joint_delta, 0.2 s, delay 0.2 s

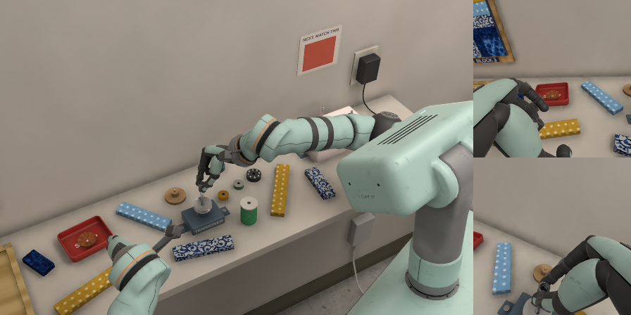R joints 67 47 -45 112 72 -95 127, 562 -72 117, 13 51 -85, 95 -32 -4, 4, tips 13 24 105, 14 45 106, 5 36 59. L joints 44 49 -18 127 77 -101 112, 505 143 133, 13 -56 -82, -98 -22 0, 31, tips 12 -10 91, 13 -69 91, 5 -36 62. Torso joints 223. Camera -55 514 974, 49 -55 -68, -75 -66 0

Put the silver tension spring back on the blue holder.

R496498498500493503500496t500505499i500499498m500500500 L500500500500500500500501t500500500i500499500m500500500
